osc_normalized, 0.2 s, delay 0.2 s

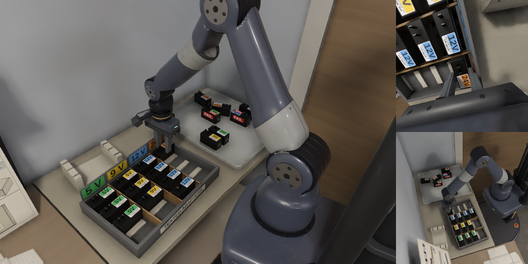R 478 -82 60, -1 0 -100, 99 -16 -1, 31. Base. Camera 52 535 705, 35 -71 -62, -89 -46 3

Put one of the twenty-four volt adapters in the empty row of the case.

[0.002, 0.001, -0.001, 0.000, 0.000, 0.000, 0.60, 0.000, 0.000, 0.000]
